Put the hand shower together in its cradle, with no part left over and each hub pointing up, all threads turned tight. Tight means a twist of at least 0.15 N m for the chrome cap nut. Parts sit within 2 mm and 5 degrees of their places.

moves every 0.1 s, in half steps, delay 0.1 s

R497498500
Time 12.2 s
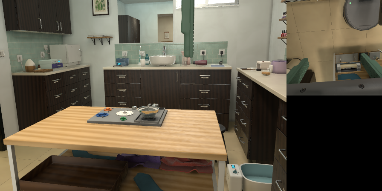C511 R529503324500600500402500521110e437429318

B503500500
B511499499
B521498499
B532497498
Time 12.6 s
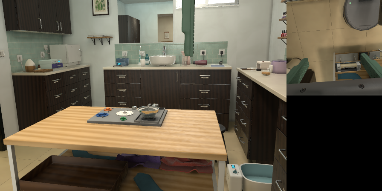C511 R529503326500600500402500521110e438429319

B541496497
B549495497
B556494497
B561494496
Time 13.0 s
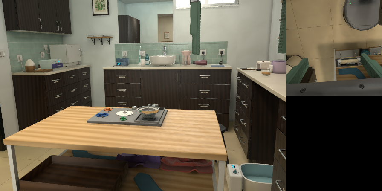C511 R535503343500600500402500521110e443429336

B564494496
B566494496
B566493496
B564493496
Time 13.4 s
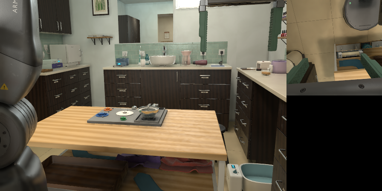C511 R545503369500600500403500523110e452429362

B561494496
B556495497
B549495497
B541496497
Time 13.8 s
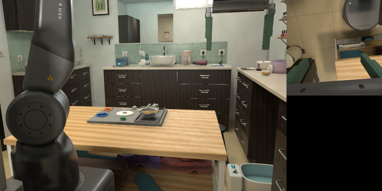C511 R553503391500600500403500524110e461429387

B532497498
B522498499
B512499499
hold
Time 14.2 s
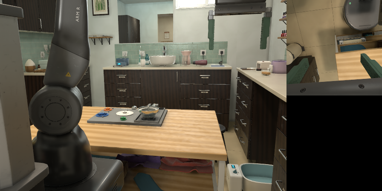C511 R558503405500600500403500524110e466429401

hold
hold
hold
hold
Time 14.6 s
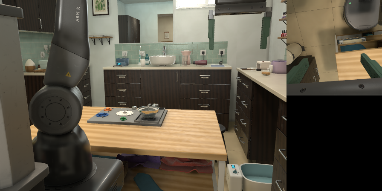C511 R558503404500600500403500524110e466429402

hold
hold
R490504510500500500460
R483510523500498500460
R469518542499492499460
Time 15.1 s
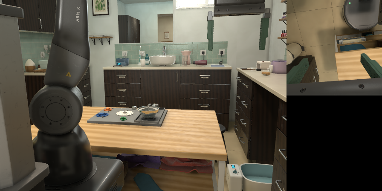C511 R557504406500600500403500524110e466429402

R460526559496486496500
R453530569494478494460
R451532570494470494460
R451532568494466494474
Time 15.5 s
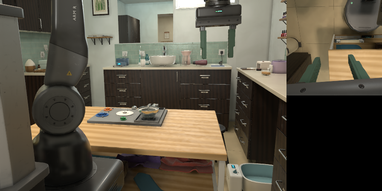C511 R548510419503600497401503511048e460428403

R453532566493466493500
R453532569494466491500
R453530569494466491500
R454530568493468493500
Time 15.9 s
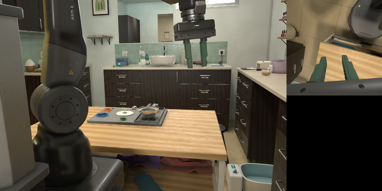C511 R538517434510599493402509485032e454427403

R454532568493468493500
R453532569494466494500
R453532569494466494500
R456532569493466493500
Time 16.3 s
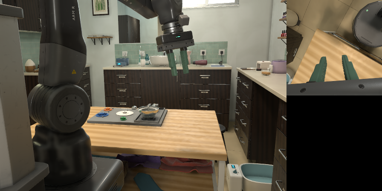C511 R528524449517598491409512460032e452427404

R456532569493466493500
R454532570494466494500
R454532568494466494500
R454530568493466493500
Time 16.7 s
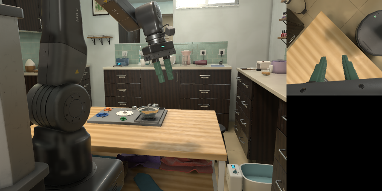C511 R518532464525596491424514437032e452428409

R454530570493466493500
R454532570494466494500
R456532569496466493500
R456532569494466491500
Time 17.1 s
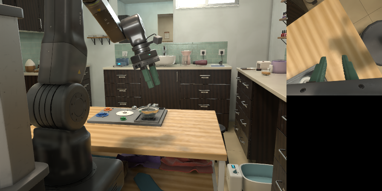C511 R509539480533594493443513419032e453429418

R454532570493468493500
R454530570494468494500
R454530568494466494500
R454532568493466493500
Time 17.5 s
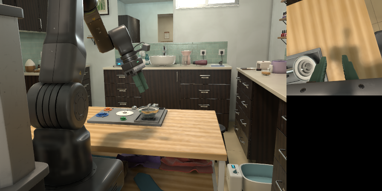C511 R499546496539592497466511407032e451432430

R454532570493466493500
R454530570494466494500
R456530569494466494500
R456530569493466493500
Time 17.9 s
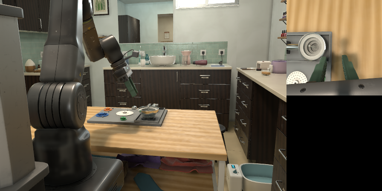C511 R489553511544590503492507401032e448437443

R453532569493466493500
R456538566494470494500
R460542559496474496500
R473546541497482497500
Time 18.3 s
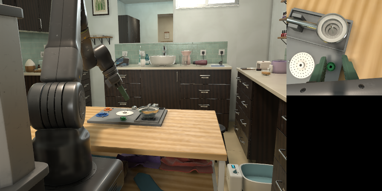C511 R479561527548588508516501401032e443444456

R484546521
R494536508500498500500
R499522501
R500508497
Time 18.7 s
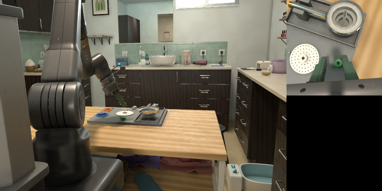C511 R475570532548587510522499402032e440450465

hold
hold
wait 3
R501498496
hold
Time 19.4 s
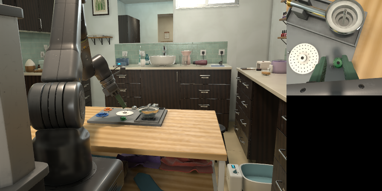C511 R475571531548587510522499402032e440451465

hold
R501498499
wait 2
R499506496
R499518493
R499530490
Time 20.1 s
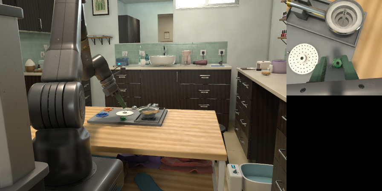C511 R475571531548587510522499402032e440451465

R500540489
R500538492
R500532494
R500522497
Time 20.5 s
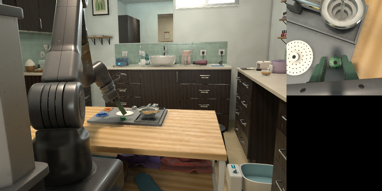C511 R475579529548587510522499402032e440455470

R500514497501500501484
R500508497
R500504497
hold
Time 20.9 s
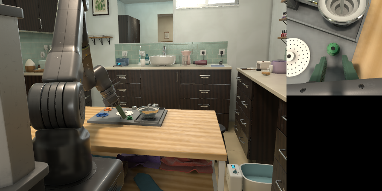C511 R475583529547587511522500402032e440456472

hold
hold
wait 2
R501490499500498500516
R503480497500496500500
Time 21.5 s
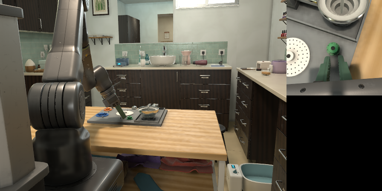C511 R475583529547587511522500402016e440457472

R506476497500486500500
R507478499500476500500
R508480500501470499500
R510482501501468499500
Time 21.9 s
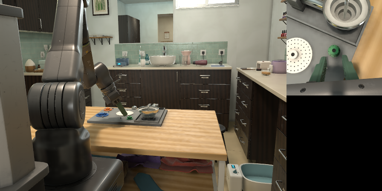C511 R476579529546587515532500405032e442453468

R511482500500468500500
R513484499500468500500
R514490500500470500500
R511498500500474500500
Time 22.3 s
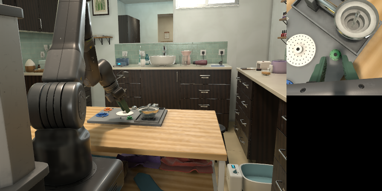C511 R478575530542587526554500416032e446449463

R508506503500484500500
R507508501
R503506500
hold
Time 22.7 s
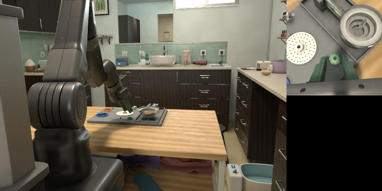C511 R481576530538587531564499423032e449449463

hold
hold
R503506500
R506514500
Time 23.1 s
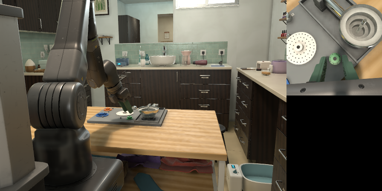C511 R481577531538587531564500423032e449449463

R507522501
R506524503
R504520501
R503512500501500501484
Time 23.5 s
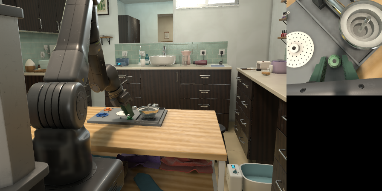C511 R482582531538587531564499423032e451452467

R503506500
hold
hold
hold
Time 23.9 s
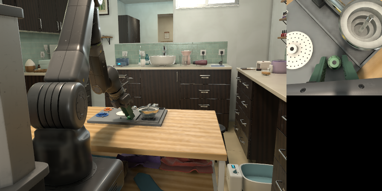C511 R482583532537587531564500423027e452454468

hold
hold
R499500499500500500495
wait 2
R501488499
R503472497
R511448497500504500500
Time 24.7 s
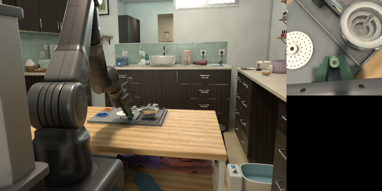C511 R482582532537587531564500423020e452453468

R524430496500508500500
R544426493500512500500
R562430492499514499500
R569444493499514499500
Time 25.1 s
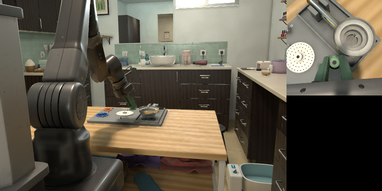C511 R488569531539587530560500420020e451446459

R567462493501512499500
R557484495501508499500
R542504495500506500500
R523514497
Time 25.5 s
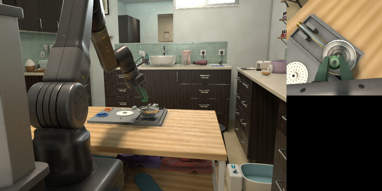C511 R502561530541587526553500415020e456444455

R506514497
R499508496
hold
hold
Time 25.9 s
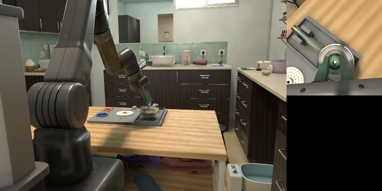C511 R505564530542587525552500414020e457446457

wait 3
R500500500
hold
R499498499
hold
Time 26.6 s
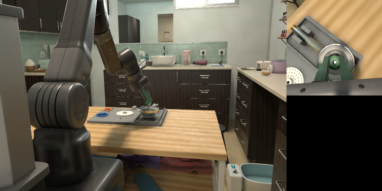C511 R505564530542587525552500414020e458446457

hold
hold
R500502497
R501506499
R501508499
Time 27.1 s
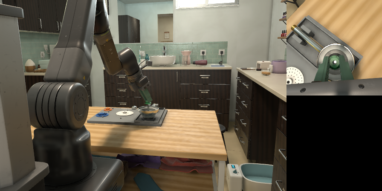C511 R505564530542587525552500414020e457446457

R501506499
R500506497
R499508499
R499508499
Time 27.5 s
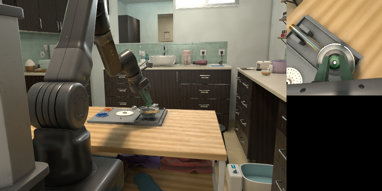C511 R505566530542587525552500414020e458447459

R500508497
R500510497
R500510497
R500510497
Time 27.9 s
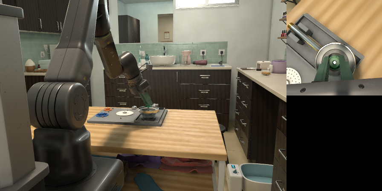C511 R505568530542587525552500414020e458448460

R499508499
R499508499
R499508499
R500510497
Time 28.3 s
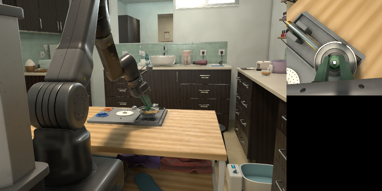C511 R505571530542587525552500414020e459449461

R500510497
R500508497
R500508500
R500508500
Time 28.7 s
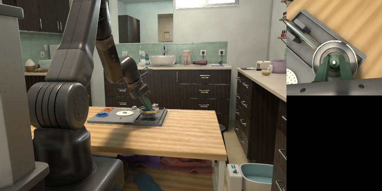C511 R505573530542587525552500414020e460450463

R499508499
R499508499
R499510499
R500510497
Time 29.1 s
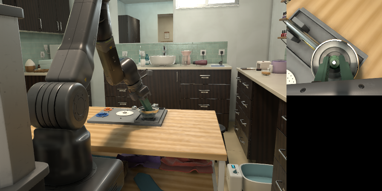C511 R505575530542587525552500414020e460451464

R500508497
R500508497
R499508499
hold
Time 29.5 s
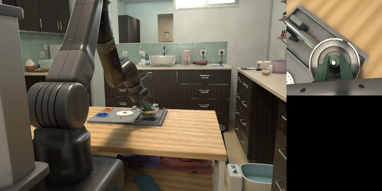C511 R505577530542587525552500414020e461452466

hold
hold
R500498497500500500510
R500498497500500500505
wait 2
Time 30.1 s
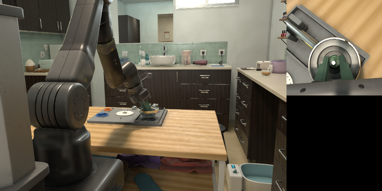C511 R505578530542587525552500414020e461453466

hold
hold
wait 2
R500486500
R499470499500500500507
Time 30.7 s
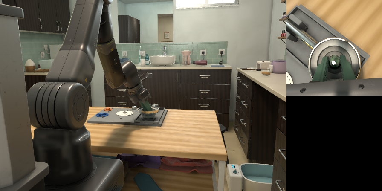C511 R505578530542587525552500414025e461453466

R497444500
R491426506501498499500
R472430520501490499500
R449452536499484499500
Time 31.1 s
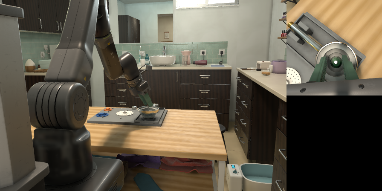C511 R504567530542587526552500415032e458447459

R430482552500480500500
R419506560500480500500
R413516563500480500500
R412518564501480499500
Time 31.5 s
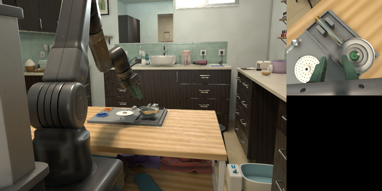C511 R490562541538587531564500423032e451447460

R415518562501480499500
R416518563501480501500
R416516563501480501500
R415516562501480499500
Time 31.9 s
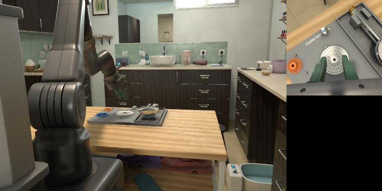C511 R471566556533587537575500433032e442453468

R418516559501480499500
R423518556501480501500
R443524545501486501500
R466530534501492501500
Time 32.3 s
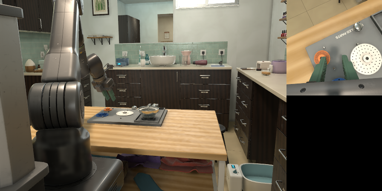C511 R453570569528587542584499445032e434460475

R486528520
R499520507
hold
hold
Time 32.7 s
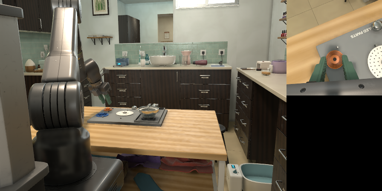C511 R448576575526587543586500448032e432466480

hold
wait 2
R503498497
hold
hold
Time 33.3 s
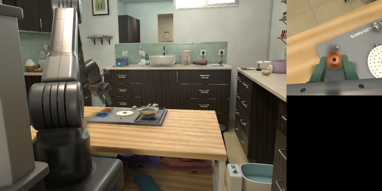C511 R449577574526586543586500448032e432466480

hold
R500506500
R501514501
R504522504
R506524506
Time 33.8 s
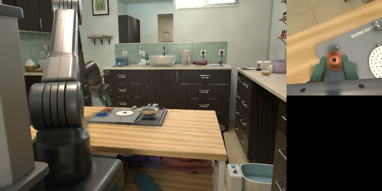C511 R449579575526587543585500448032e432467481

R504520504
R501512501500500500484
R500504500
R501502499
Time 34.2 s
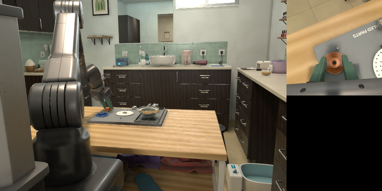C511 R449583576526587543585500448032e432470483

hold
hold
R500498497
hold
R500498497500500500495
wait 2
R501498499
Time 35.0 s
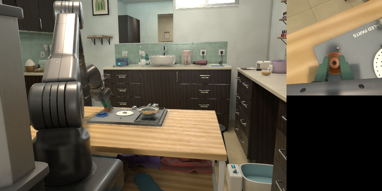C511 R449583576526587543585500448020e432471484

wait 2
R501484499
R504470496
R517456483500506500500
R536454468500512500500
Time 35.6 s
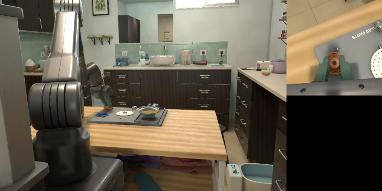C511 R450579576526587543585500448020e432469482

R561462448500516500500
R580472436500520500500
R587476428500522500500
R587476426500522500500
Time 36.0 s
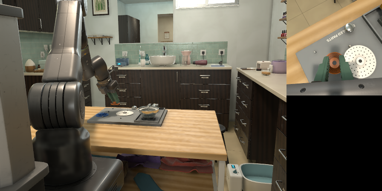C511 R464572564531587539578500437020e438460475

R585476427500522500500
R585476427499522499500
R585476427499522499500
R584476428500522500500
